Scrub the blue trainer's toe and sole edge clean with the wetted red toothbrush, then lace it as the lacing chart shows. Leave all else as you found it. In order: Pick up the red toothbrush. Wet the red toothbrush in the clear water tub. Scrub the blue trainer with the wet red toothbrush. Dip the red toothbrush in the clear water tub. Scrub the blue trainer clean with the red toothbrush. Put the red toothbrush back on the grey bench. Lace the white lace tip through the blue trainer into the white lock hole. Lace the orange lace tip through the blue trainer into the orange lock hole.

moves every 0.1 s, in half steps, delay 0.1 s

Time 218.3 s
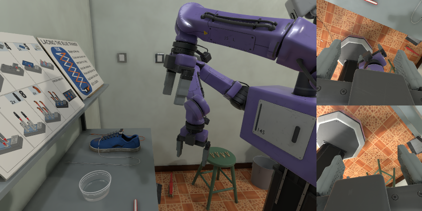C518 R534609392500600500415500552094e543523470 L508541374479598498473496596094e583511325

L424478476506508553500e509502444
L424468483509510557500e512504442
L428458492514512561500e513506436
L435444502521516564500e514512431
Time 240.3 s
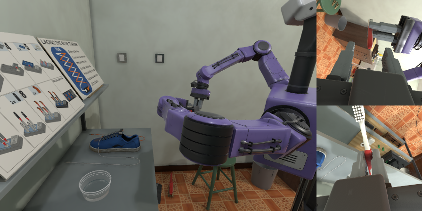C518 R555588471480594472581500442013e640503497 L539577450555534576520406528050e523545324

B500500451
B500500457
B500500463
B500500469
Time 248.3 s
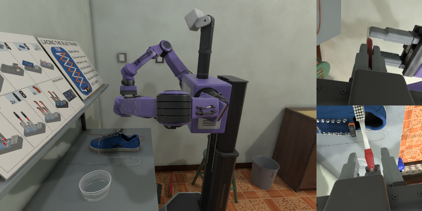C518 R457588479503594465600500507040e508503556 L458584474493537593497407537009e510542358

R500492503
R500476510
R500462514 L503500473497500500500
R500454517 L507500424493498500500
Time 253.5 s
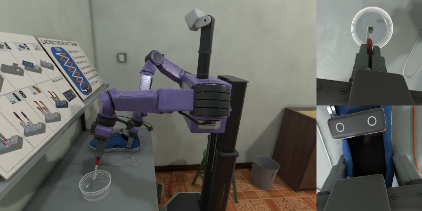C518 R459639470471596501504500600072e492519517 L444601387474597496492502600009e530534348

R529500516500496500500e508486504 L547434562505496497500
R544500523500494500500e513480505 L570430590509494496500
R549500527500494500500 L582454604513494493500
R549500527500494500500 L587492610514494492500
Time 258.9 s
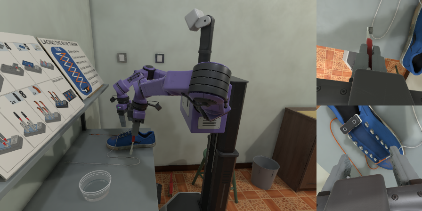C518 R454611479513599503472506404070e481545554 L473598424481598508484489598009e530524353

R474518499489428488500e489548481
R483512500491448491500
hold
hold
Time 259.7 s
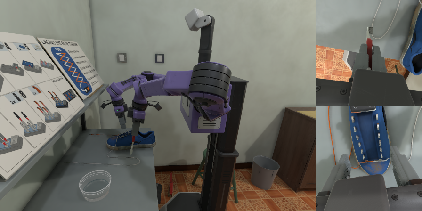C518 R450614479519598503517499401070e479553551 L473598424481598508484489598009e530524353

R491554494
R492570496
R492564496
R490552497500500500500
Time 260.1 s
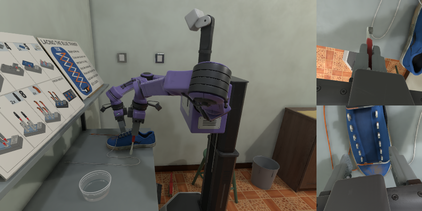C518 R449621478519598503517500401066e479556549 L473598424481598508484489598009e530524353

R486542498e498530487
R487526499
R493512500500500500460
R497502500500500500460
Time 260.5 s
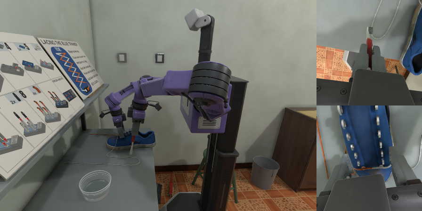C518 R447629478519598504517500401066e479561547 L473598424481598508484489598009e530524353

R500500500500500500460
R500500500500500500490
R500500500500500500490 L501502504
R500500500500500500490 L498510528
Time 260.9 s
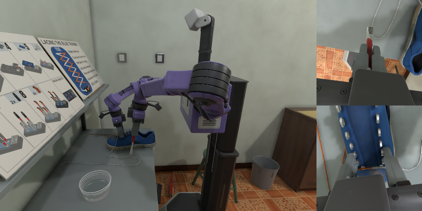C518 R446629478519598504517500401047e478561547 L473598424481598508484489598009e530524353

L496518552
R500500500498504501500 L494526573500502500500e438468557
R501500502498508501500 L494528581e434474562
L495528582501504502500e435478567
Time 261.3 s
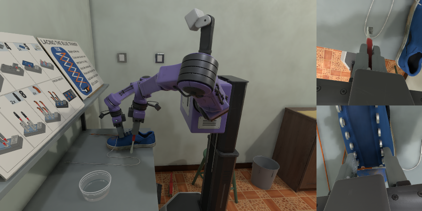C518 R446629478519598503517500401047e478562547 L472601432482598507484490598009e524520359

L497528581e437480570
R502504499 L495528582e439484573
R502506499 L495530582502502499500e440490575
R500510500 L495530582e444494577
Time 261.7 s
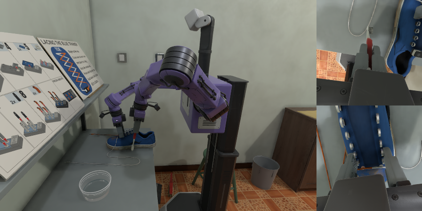C518 R446629478519598503514500401047e479561548 L471606446481598507486490598009e513516371

R500510500501502502500 L494528578503504500500e451498572
R500512500 L496518557e467500551
L497510530501502502500e484502526
hold
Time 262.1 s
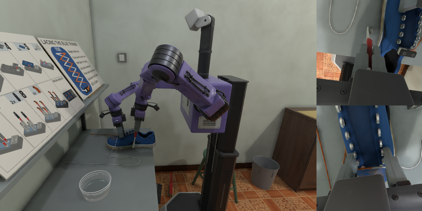C518 R446629478518598503514500401047e479561548 L471610458482598508487490599009e504515383

hold
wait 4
L496500498
hold
L496500498
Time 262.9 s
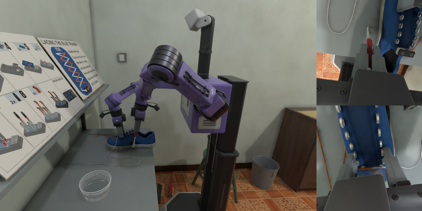C518 R446629478518598503514500401047e479562548 L471610458481598508487490599009e503516384

hold
L497500500
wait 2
L498512511500498497500
L499520523501498494500
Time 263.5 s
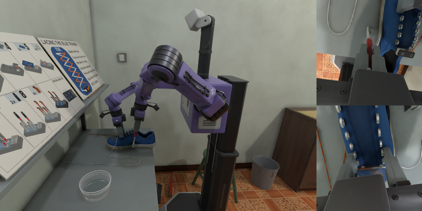C518 R446629478518598503514500401047e479562548 L470610458481598508487490599009e504516384

L498520531
L497512530500502497500
L502504523498520497500
L513500518495538494500e484520499
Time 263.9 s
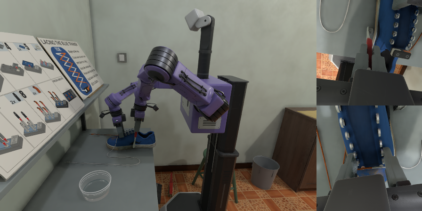C518 R446629478518598503514500401047e479562548 L470613463484598508487490599009e501516389

L529498513497536485500
L547498513503522476500
L565500512504510475500
L577500511505502479500e500504490
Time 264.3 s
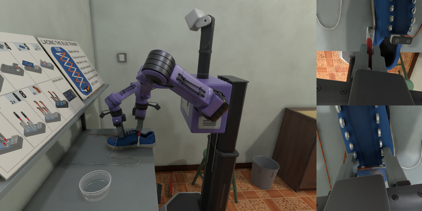C518 R446629478518598503514500401047e479561548 L476612466493599509504492600009e499519389

L577500508502490489500e508488501
L570500509501476494500
L560500511500456497500
L552500514502438499500
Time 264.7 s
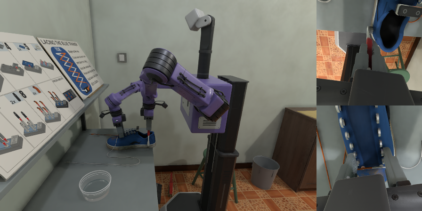C518 R446629478518598503514500401047e479562548 L489612467499600510496490599009e500518389

L544500520502422499500e532442555
L539500524502414499500e537442565
L531502527502418499500e536448570
L525502529500430500500e533458570
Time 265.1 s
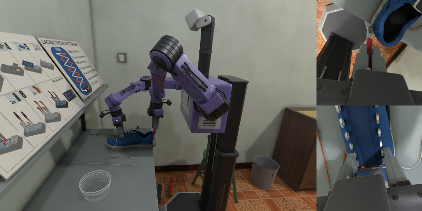C518 R446629478518598503514500401047e479562548 L497612471495599509453490588009e505508398

L519500533496456498500
L511498536495478496500
L503500515500494497500
L493500487506498501500
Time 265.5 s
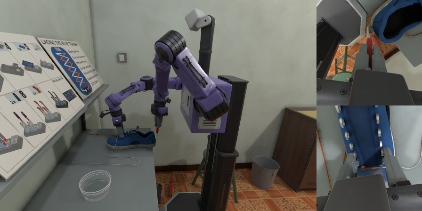C518 R446629478518598503514500401047e479562548 L500612476495600505432493573009e509503409

L485500472508500501500
L477500468506502501500
L472500471503514498500
L466502473503526498500e478532442
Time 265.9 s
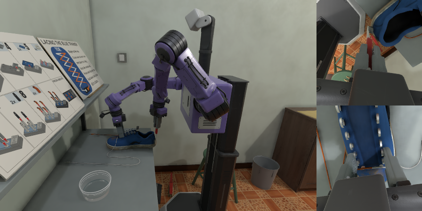C518 R446629478518598503514500401047e479562548 L498612472495599509432490573009e509503405

L463502475503546498500e468546435
R500512500500500500500 L456502477502558499500e465554437
L447500484500558500500e467552450
L436500489500548503500
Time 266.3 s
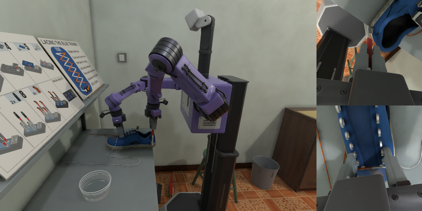C518 R446629478518598503514500401047e479562548 L492612468499599511454490588009e504510395

L425502492499528506500
L417502491501512512500
L420502488498502518500e496506498
L430502489497502524500
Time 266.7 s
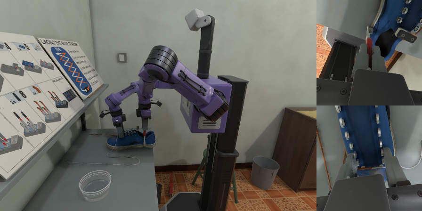C518 R446629478518598503514500401047e479562548 L480613466498599510470490595009e500516391

L444504491494516526500
L457504494493530525500
L470504497493526517500
hold
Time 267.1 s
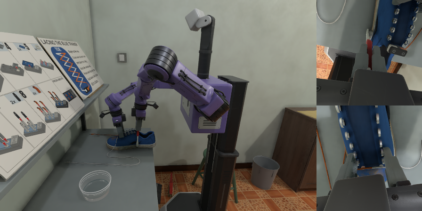C518 R446629478518598503514500401047e479562548 L471613465487599509481489598009e500516391

L490504500499504506500
hold
L494504499
hold
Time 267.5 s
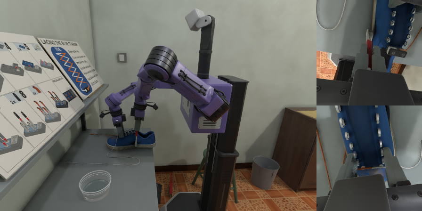C518 R446629478518598503514500401047e479562548 L470613465485599508485490598009e500516391

L498502501499508506500
L507502503497520510500
L521502505496524505500e500500497
L539500506499518491500e497508490
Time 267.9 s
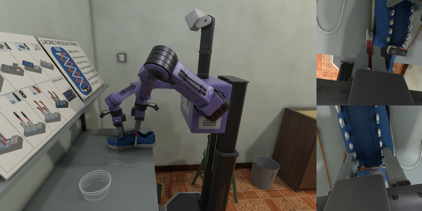C518 R446629478518598503514500401047e479562548 L471613465482598509492490599009e500516391

L559500510502510479500e495512486
L574500511504506478500e500504493
L579500510503496483500e507490503
L576500510501484492500e513476515
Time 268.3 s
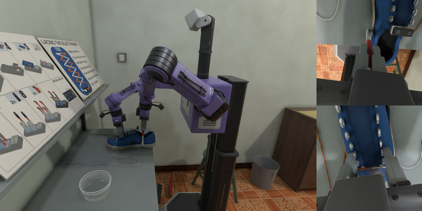C518 R446629478518598503514500401047e479562548 L481613466491599510498490599009e500516390

L566500509500464497500e521464529
L557500514500446497500
L547500518502430499500
L540500521502418499500e540442577
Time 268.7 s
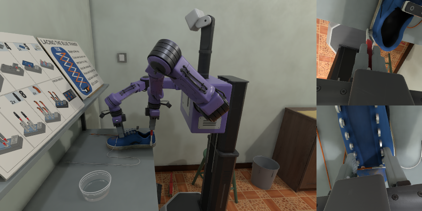C518 R446629478518598503514500401047e479562548 L492612468491599509476490596009e503511394

L535502524500420500500e540450580
L529502526500434500500e532462573
L522500531497456500500
L516500536495478496500
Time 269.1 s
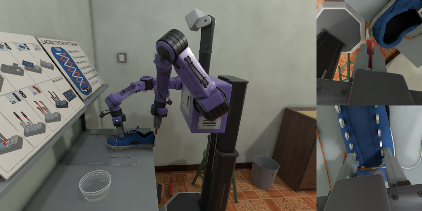C518 R446629478518598503514500401047e479562548 L499612473488599504437490577009e510502407

hold
L499502498502498499500
L491500477506500501500
L482500468507500500500
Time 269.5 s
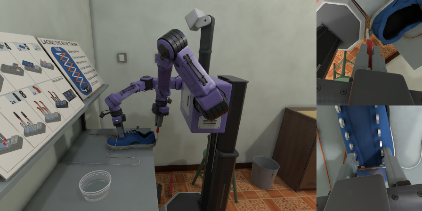C518 R446629478518598503514500401047e479561548 L500613476489599502432492573009e511501414

L473500470506502498500
L471502474505508497500e483520448
L465502476502522496500
L462500478500544497500
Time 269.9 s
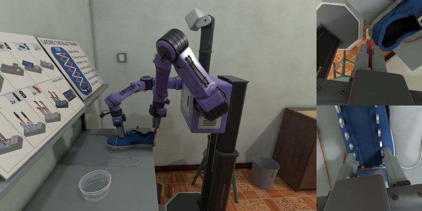C518 R446629478518598503514500401047e479562548 L496612471491599506434489574009e510502406

L452500481500556497500
L443500486500554500500e464548447
L433502489500538503500e470542462
L421502490500518507500e480528480
